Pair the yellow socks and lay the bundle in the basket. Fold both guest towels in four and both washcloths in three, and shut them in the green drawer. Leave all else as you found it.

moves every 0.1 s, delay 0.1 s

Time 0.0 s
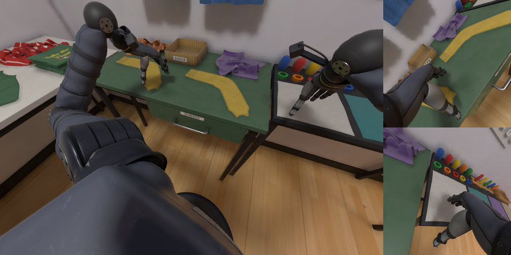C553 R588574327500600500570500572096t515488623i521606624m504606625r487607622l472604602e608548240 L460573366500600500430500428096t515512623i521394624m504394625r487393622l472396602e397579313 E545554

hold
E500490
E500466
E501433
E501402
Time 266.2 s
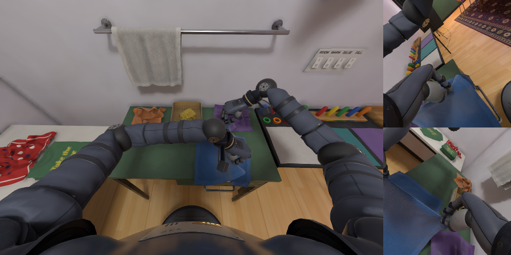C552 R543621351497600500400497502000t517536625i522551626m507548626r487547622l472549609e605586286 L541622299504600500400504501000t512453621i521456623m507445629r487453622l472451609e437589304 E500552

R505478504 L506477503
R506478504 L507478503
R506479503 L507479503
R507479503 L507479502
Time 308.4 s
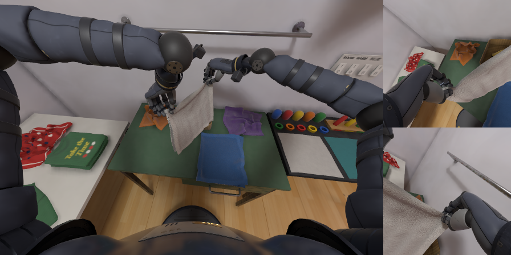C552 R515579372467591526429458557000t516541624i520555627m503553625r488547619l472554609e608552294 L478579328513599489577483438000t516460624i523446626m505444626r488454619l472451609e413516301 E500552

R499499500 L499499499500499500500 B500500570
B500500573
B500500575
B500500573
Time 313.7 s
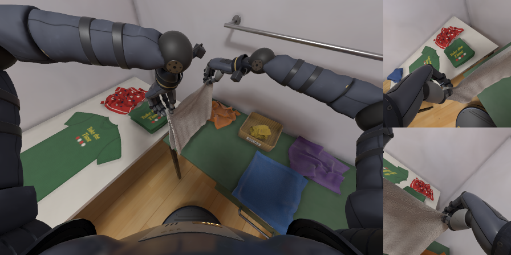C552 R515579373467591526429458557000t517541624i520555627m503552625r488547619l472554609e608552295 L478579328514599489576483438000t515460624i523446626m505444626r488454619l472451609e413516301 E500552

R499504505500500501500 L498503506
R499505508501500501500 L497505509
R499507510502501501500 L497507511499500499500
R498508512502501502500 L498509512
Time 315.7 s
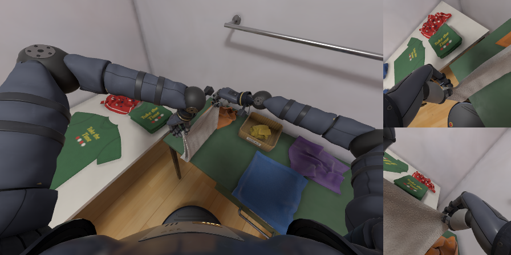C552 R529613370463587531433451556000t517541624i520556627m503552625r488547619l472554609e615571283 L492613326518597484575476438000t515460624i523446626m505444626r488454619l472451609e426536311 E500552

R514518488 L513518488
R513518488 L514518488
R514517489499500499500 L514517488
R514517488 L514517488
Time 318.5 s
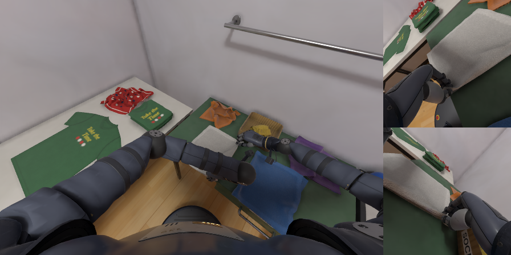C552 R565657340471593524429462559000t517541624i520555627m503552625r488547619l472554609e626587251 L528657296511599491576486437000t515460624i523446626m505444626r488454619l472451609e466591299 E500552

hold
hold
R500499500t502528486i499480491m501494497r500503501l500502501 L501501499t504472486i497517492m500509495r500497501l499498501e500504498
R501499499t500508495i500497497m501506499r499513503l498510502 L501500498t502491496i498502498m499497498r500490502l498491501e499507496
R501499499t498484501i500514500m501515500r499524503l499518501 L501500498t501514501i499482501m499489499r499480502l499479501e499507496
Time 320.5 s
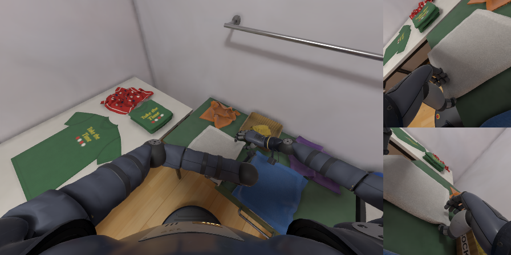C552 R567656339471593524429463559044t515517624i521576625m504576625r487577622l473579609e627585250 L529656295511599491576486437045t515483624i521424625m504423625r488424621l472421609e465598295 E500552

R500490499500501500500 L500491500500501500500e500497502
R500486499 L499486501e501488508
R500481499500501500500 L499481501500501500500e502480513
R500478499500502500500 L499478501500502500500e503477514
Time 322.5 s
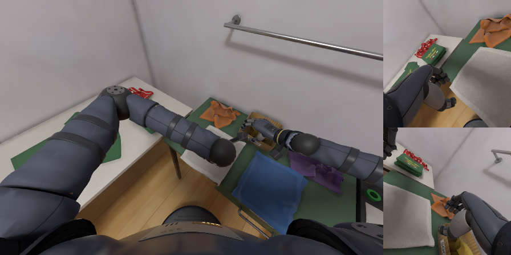C552 R563623333479591535453459578044t515517624i521576625m504576625r487577622l473579609e635564241 L505621311499600504547504412045t515483624i521424625m504423625r488424621l472421609e446559313 E500552

R495493495502509501500e500501497 L469490515503510502500
R495496495502507501500 L471491514503509502500
R495497496501506500500 L471493513502508501500
R495498497501505500500 L470494511501508500500
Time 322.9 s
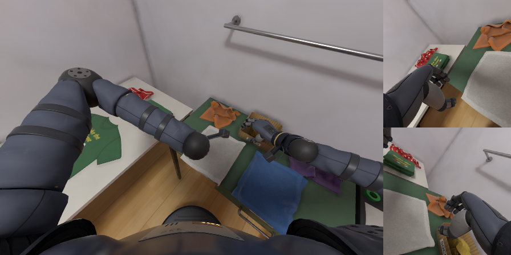C552 R561620331484590540465457583044t515517624i521576625m504576625r487577622l473579609e635565239 L490617318497600509532509406045t515483624i521424625m504423625r488424621l472421609e427546313 E500552

R494498498501505501500 L469494509502508500500
R493498497501505501500 L468494507502508500500
R493498498501505500500 L467495506501508500500
R492498499502505500500 L466495505501508501500
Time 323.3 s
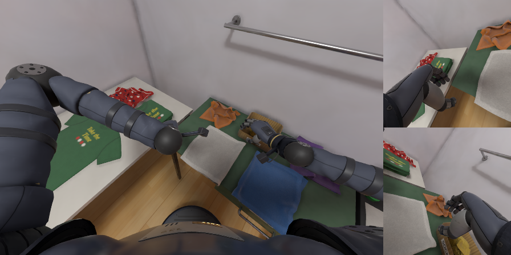C552 R558619330486589542472455585044t515517624i521576625m504576625r487577622l473579609e634570240 L476614322499599511520511403045t515483624i521424625m504423625r488424621l472421609e407542306 E500552

R492499500502505500500 L464495504501508501500
R491499500501505500500 L463496503501508500500
R490499500501505500500 L463496502502508500500
R491499500501505500500 L463496501502508500500
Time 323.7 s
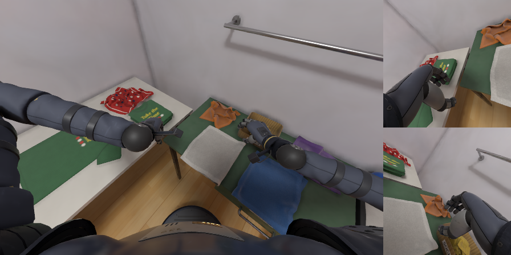C552 R555619331489589545478454586044t515517624i521576625m504576625r487577622l473579609e632576241 L462613323499599513509513401045t515483624i521424625m504423625r488424621l472421609e391540296 E500552

R491499501501505500500 L462497500501508500500
R490499501501505500500 L461498498501508500500
R490499501501505500500 L463498498501508500500e461515438
R491499501502505501500 L465498497501508500500e469518438
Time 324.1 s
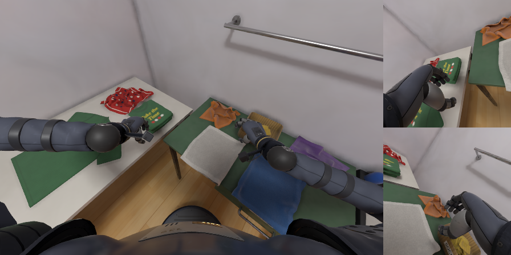C552 R551618331492588547484452586044t515517624i521576625m504576625r487577622l473579609e628585243 L445611323501599515496515401045t515483624i521424625m504423625r488424621l472421609e371542273 E500552

R492500502501504501500 L468498497501506500500
R493500502501503500500 L473499498501505500500
R495500502501503500500 L478500499501504500500
R496500501 L482500499501503500500
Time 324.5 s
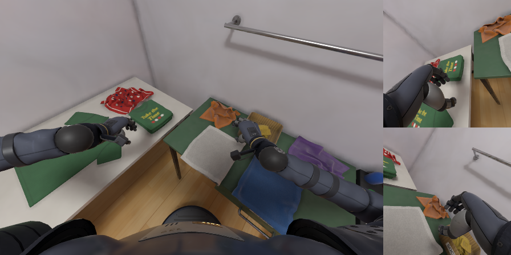C552 R548618332494587549490450586044t515517624i521576625m504576625r487577622l473579609e624593245 L432611322503599517487517402045t515483624i521424625m504423625r488424621l472421609e361548249 E500552

R497500501500501500500 L488500498500502500500
R498500500 L493500499500501500500
R499500500500501500500 L497500500
hold
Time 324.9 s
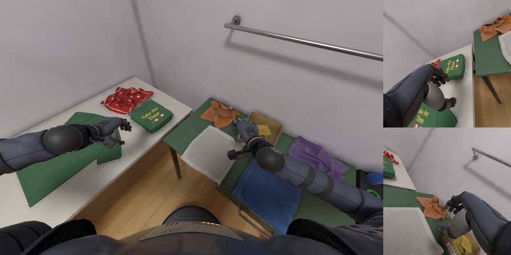C552 R547618332495587550492450586044t515517624i521576625m504576625r487577622l473579609e622596246 L427611322503598517484517403045t515483624i521424625m504423625r488424621l472421609e359551240 E500552

hold
hold
B500500498
B500500491
B500500480
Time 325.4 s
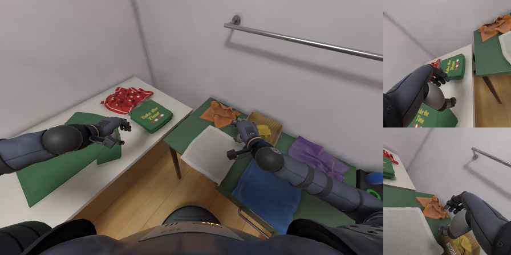C552 R547618332495587550492450586044t515517624i521576625m504576625r487577622l473579609e621596246 L427611322503598517484517403045t515483624i521424625m504423625r488424621l472421609e359551240 E500552

L501500500500501501500 B500500468
R502501500 B500500458
L502500501500500500500 B500500449
B500500442
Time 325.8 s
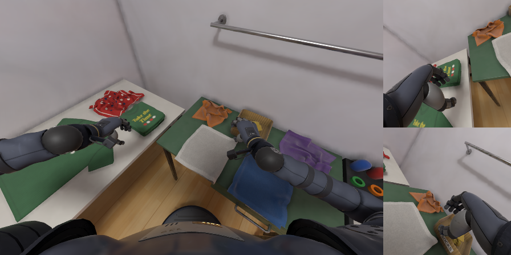C552 R547618332495587550492450586044t515517624i521576625m504576625r487577622l473579609e621596246 L427611322503598517483517403045t515483624i521424625m504423625r488424621l472421609e359551240 E500552

B500500435
R501499499 B500500430
B500500426
B500500424
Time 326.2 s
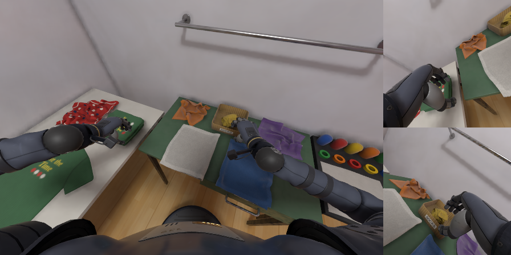C552 R547618332495587550492450586044t515517624i521576625m504576625r487577622l473579609e622596246 L427611322503598517484517403045t515483624i521424625m504423625r488424621l472421609e359551240 E500552

R500500500 B500500423
B500500424
B500500427
B500500431
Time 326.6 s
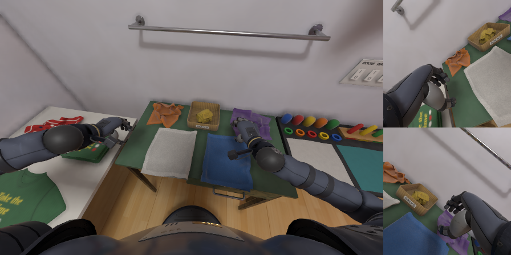C552 R547618332495587550492450586044t515517624i521576625m504576625r487577622l473579609e622596246 L427611322503598517484517403045t515483624i521424625m504423625r488424621l472421609e359551240 E500552

B500500437
B500500444
R499500500 B500500452
B500500461
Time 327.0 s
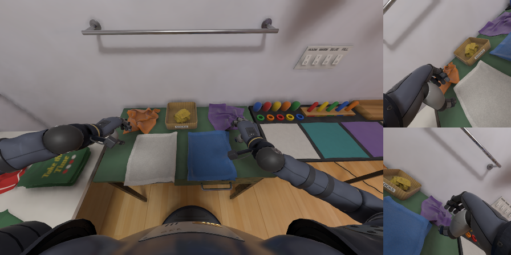C552 R547618332495587550492450586044t515517624i521576625m504576625r487577622l473579609e622596246 L427611322503599517484517403045t515483624i521424625m504423625r488424621l472421609e359551240 E500552

B500500472
R499500500 L499500499 B500500483
R498500500 L498500499 B499500493
B492500499
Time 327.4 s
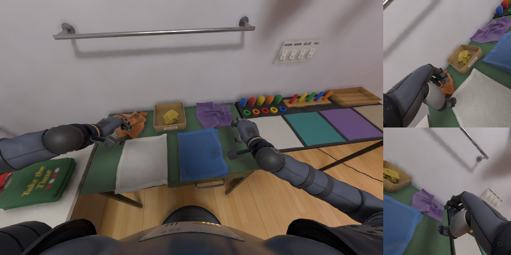C552 R547618332495587550492450586044t515517624i521576625m504576625r487577622l473579609e621596246 L427611322503598517484517403045t515483624i521424625m504423625r488424621l472421609e359551240 E500552

B479500501
L500498497 B465500501
B453500501
R501497495 B445500501
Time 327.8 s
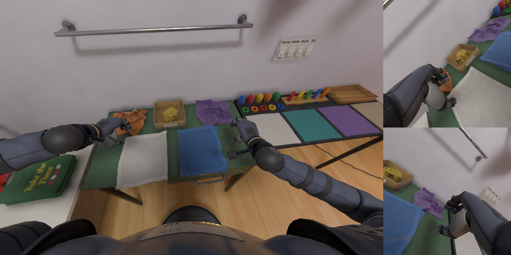C552 R547619332495587549492451587044t515517624i521576625m504576625r487577622l473579609e621596242 L427611321503599517484517403045t515483624i521424625m504423625r488424621l472421609e359551235 E500552

B443500501
B445500500
B452500500
B462500500
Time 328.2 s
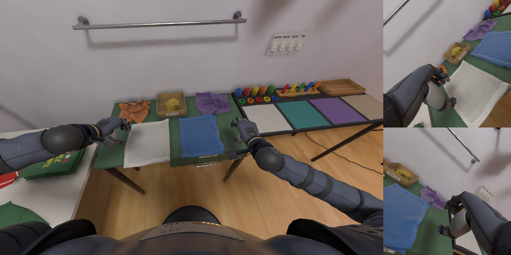C552 R547618332495587550492450586044t515517624i521576625m504576625r487577622l473579609e621596247 L427610322503598517484518403045t515483624i521424625m504423625r488424621l472421609e359551240 E500552

B474500501
B488500500
hold
hold
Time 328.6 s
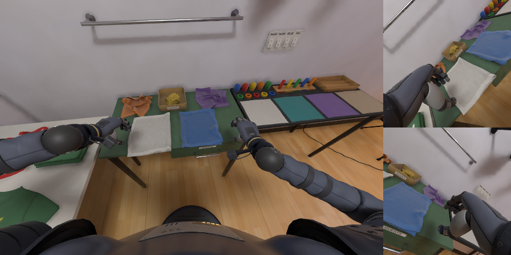C552 R547618333495586550492450586044t515517624i521576625m504576625r487577622l473579609e621597248 L427610322503598518484518403045t515483624i521424625m504423625r488424621l472421609e359551241 E500552

hold
hold
hold
R499502497t500505500i500495500m500496501r500495500l500495500
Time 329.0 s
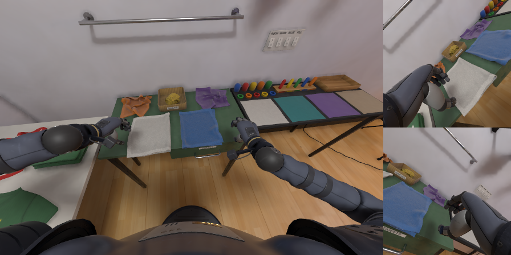C552 R547618332495587550492450586044t515517624i521576625m504576625r487577622l473579609e621596246 L427611322503599517484517403045t515483624i521424625m504423625r488424621l472421609e359551239 E500552

R498506497501499501500
R497510494502499501500t500505500i500495500m500496500r500495500l500495500
R496514490504499501500t500504500i500496500m500495500r500496500l500496500
R494519487505498502500i500498500m500498500
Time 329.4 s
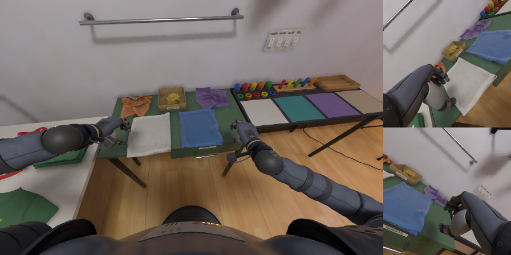C552 R546621330494586551492449585035t515522624i521571625m504573626r487572622l473574609e621597243 L427611321503598517484517403045t515483624i521424625m504423625r488424621l472421609e359551239 E500552

R493523485505497503500t501513497i500493498m500496499
R492526486506497503500t500504499i500497499m500498499
R492527487506497503500t501512497i500493499m500496499
R492527489506497503500t499494501i500503501m500500501e492510480
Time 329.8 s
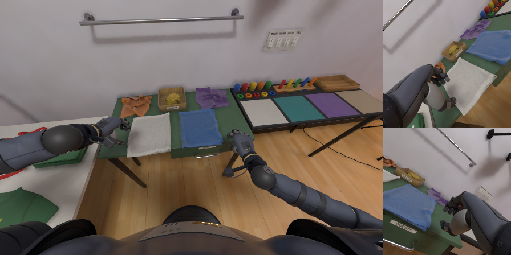C552 R542632324488580558490440580021t516531623i521565624m504568625r487569622l473571609e618602231 L427611322503598517484517403045t515483624i521424625m504423625r488424621l472421609e359551240 E500552

R492527490507497503500t499494502e490511482
R493527492507497503500
R493527493506497503500t500497501
R493527495506497503500
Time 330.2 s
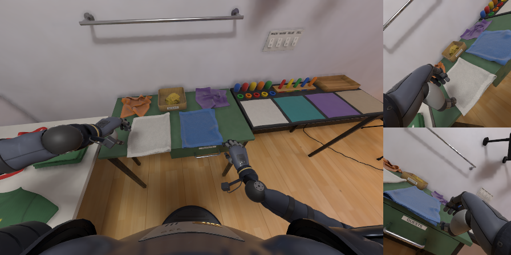C552 R539642321482574565490433574027t515526624i521568625m504568626r487569622l473571609e615606225 L427611322503598517484517403045t515483624i521424625m504423625r488424621l472421609e359551240 E500552

R493528496506497503500
R494528497506497503500
R494527498506497503500
R494527501507498503500
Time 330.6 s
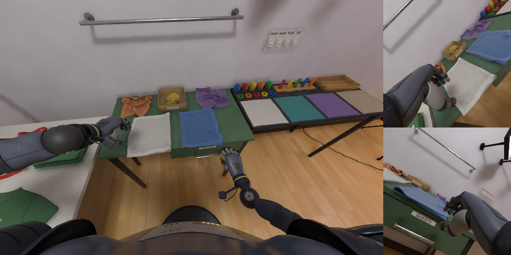C552 R535656319475566571490426566028t515525625i521568625m504568626r487569622l473571609e607613222 L427610322503598517484517403045t515483624i521424625m504423625r488424621l472421609e359551240 E500552

R493527503507498502500
R493527505506498502500
R494528507506498502500
R494527509506498502500
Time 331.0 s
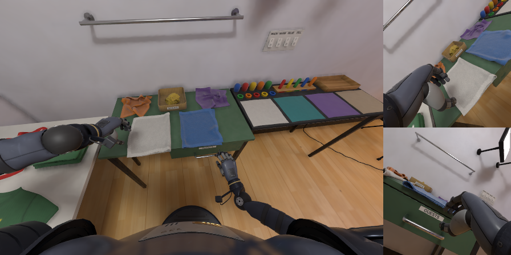C552 R532668320471558576491419558028t515525625i521568625m504568626r487569622l473571609e600619228 L427610322503598517484517403045t515483624i521424625m504423625r488424621l472421609e359551240 E500552

R494525510505498502500
R495522510504498502500
R496518508503499502500
R498512505502500501500
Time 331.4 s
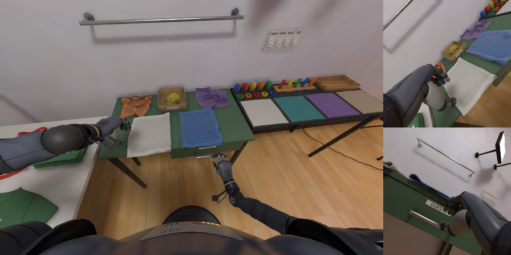C552 R530677324467551579492415551028t515525625i521568625m504568626r487569622l473571609e594623235 L427610322503598517484517403045t515483624i521424625m504423625r488424621l472421609e359551240 E500552

R499507503502500500500
hold
hold
R501500501
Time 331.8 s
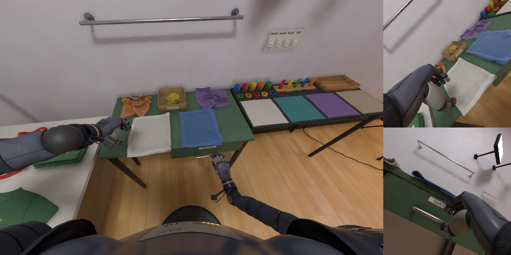C552 R529681326466548581492413549028t515525625i521568625m504568626r487569622l473571609e590625238 L427610322503598517484517403045t515483624i521424625m504423625r488424621l472421609e359551240 E500552

hold
hold
R499501502
R498503504
R497505507
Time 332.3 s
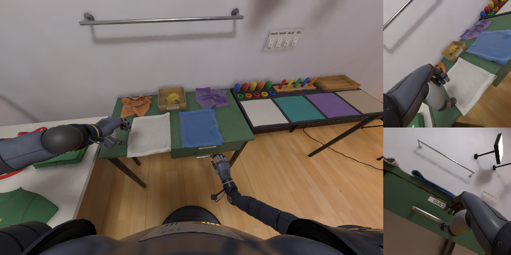C552 R529681327466548581492413549028t515525625i521568625m504568626r487569622l473571609e590625238 L427610322503598517484517403045t515483624i521424625m504423625r488424621l472421609e359551240 E500552

R497505510499500500500
R497506510
R496507510
R496506510
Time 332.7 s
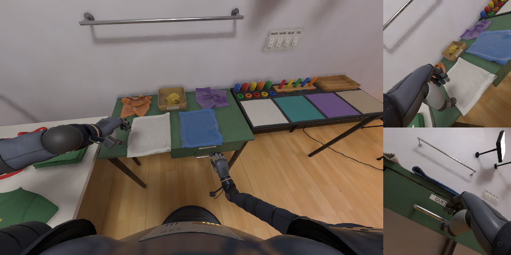C552 R528684330466549580492413550028t515525625i521568625m504568626r487569622l473571609e587626242 L427610322503598517484517403045t515483624i521424625m504423625r488424621l472421609e359551240 E500552

R497506509
R497505507
R498504505
R499502503
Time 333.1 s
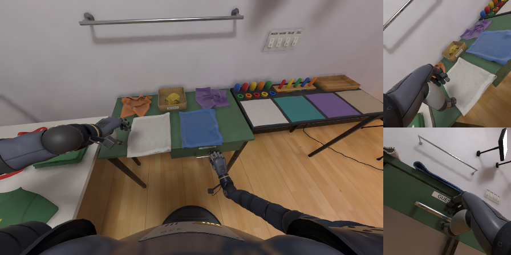C552 R526686334466549580492413549028t515525625i521568625m504568626r487569622l473571609e583627245 L427610322503598517484517403045t515483624i521424625m504423625r488424621l472421609e359551240 E500552

hold
hold
Rt500505500i500497500m500495500r500496500l500496500
Rt500506500i500496500m500494500r500495500l500495500
Rt500506500i500496500m500494500r500495500l500495500
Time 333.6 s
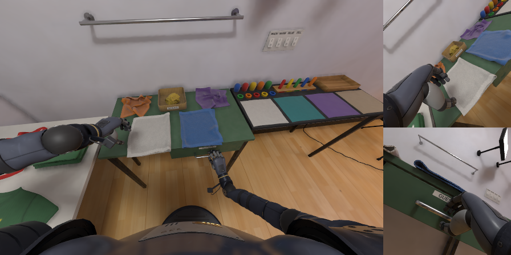C552 R526687335466549580492413550026t515526625i521568625m504567626r487568622l473570609e582627246 L427610322503598517484517403045t515483624i521424625m504423625r488424621l472421609e359551240 E500552

Rt500505500i500496500m500494500r500495500l500495500
Rt500505500i500496500m500494500r500495500l500495500
Rt500505500i500496500m500494500r500495500l500495500
Rt500505499i500495500m500494499r500495500l500495500
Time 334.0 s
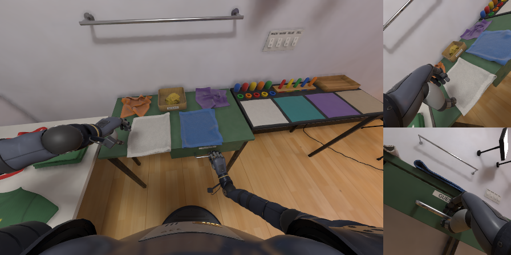C552 R526687335466549580492414550012t515533625i521562625m504559626r487561622l473564609e582627246 L427610322503598517484517403045t515483624i521424625m504423625r488424621l472421609e359551240 E500552

Rt500500499i500495500m500494499r500495500l500495500
Ri500495500m500499500r500495500l500495500
Ri500495500r500494500l500495500
Rt500506499i500497499m500498499r500494500l500495500
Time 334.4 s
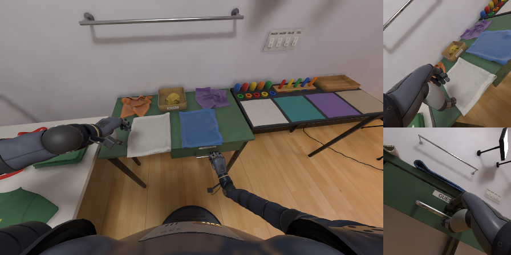C552 R526687335466549580492413550006t515534624i521557626m504554626r487555622l473558609e582627246 L427611322503598517484517403045t515483624i521424625m504423625r488424621l472421609e359551240 E500552

Rt502520493i499492496m500494497r500496500l500498499
Rt504531486i499486493m501491495r501495498l501497499
Rt504533483i499484492m501491495r501495497
Rt504531485i499483493r501494497
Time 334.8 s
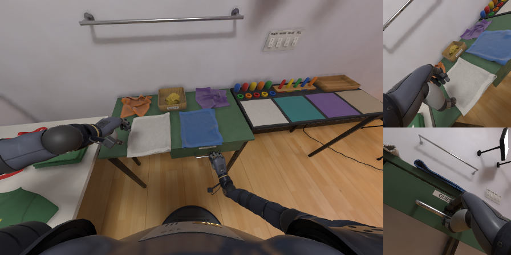C552 R526687335466549580492414550001t515537623i521555625m504552625r487551622l472556610e582627246 L427611322503598517484517403045t515483624i521424625m504423625r488424621l472421609e359551240 E500552

Rm500494497r501496498l502496499
Rm500497499r500499500l502496499
hold
hold
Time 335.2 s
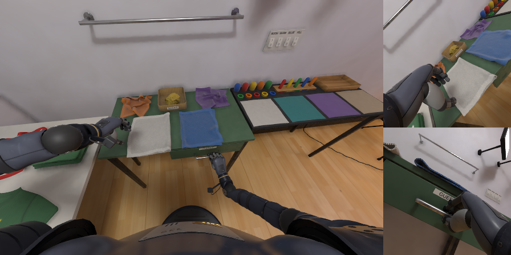C552 R526688335466550580492414550000t516541622i524552624m504547623r488547620l473555609e581627246 L427610321503599517484517403045t515483624i521424625m504423625r488424621l472421609e359551239 E500552

Rm500498499r500499499
hold
Rm500496498r500499500
Ri496486493
Rl501496498
Ri495486493
Rl501497499
hold
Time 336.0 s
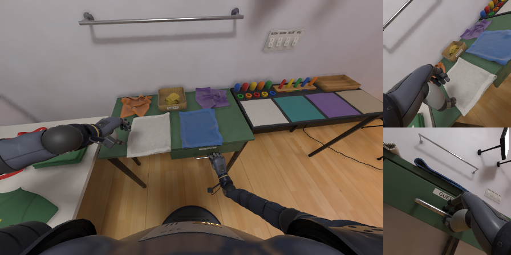C552 R526688335466550580492414550000t516541622i524551624m504546622r488546620l473554609e581627246 L427611321503599517484517403045t515483624i521424625m504423625r488424621l472421609e359551239 E500552

Rt504526487i497487494
R500495497l502497499
R500495494
R501495490
R501495488i496487493
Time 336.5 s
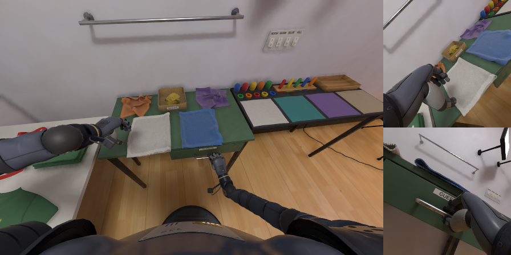C552 R526688334466550580492414550000t516541622i524551624m504546622r488546620l473554609e582627245 L427611321503599517484517403045t515483624i521424625m504423625r488424621l472421609e359551239 E500552

R501495486
R502495486t504528487i497486493m501496498r501498499
R502495486i500487495l502497498
R502495486
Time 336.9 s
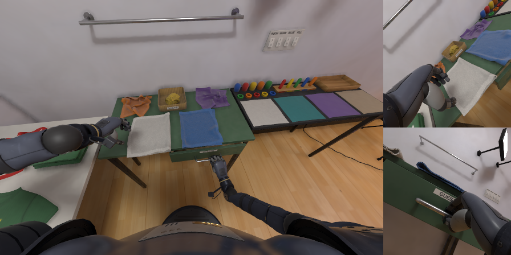C552 R527688329466550580492414550000t515541622i519551623m504546622r488546620l473554609e584627242 L427611321503599517484517403045t515483624i521424625m504423625r488424621l472421609e359551239 E500552

R502495485
R501495485i497485493l501498499
R500495486t503528486
R500495486i495485492
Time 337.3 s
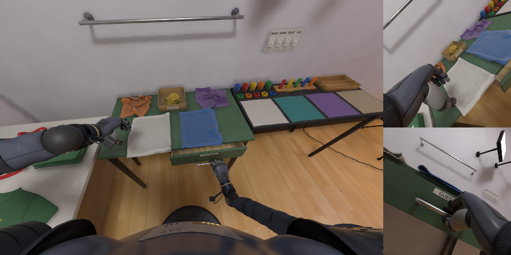C552 R528688324466550580492414550000t517541623i526550624m505545622r489545620l475554608e586626239 L427611321503599517484517403045t515483624i521424625m504423625r488424621l472421609e359551239 E500552

R499495488l500499500
R499495492
Rt505528486i499487494m500496498
Ri500486493l501498499
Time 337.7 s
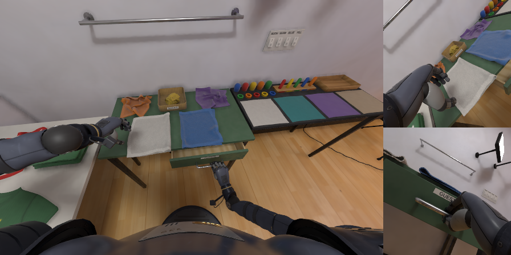C552 R528688321467550580492414550000t515542623i519550624m505545622r489545620l474554609e587626237 L427611321503599517484517403045t515483624i521424625m504423625r488424621l472421609e359551239 E500552

hold
hold
R499495495
R500496492l500499500
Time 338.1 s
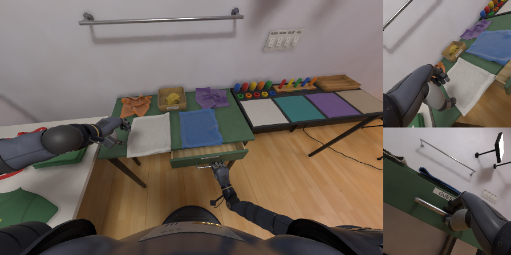C552 R528688320467550580492414550000t517542623i524550624m506545622r489545620l474554608e587626237 L427611321503599517484517403045t515483624i521424625m504423625r488424621l472421609e359551239 E500552

R501498486
R503499481
R503498477t503526487i495484492l501498499
R503498475
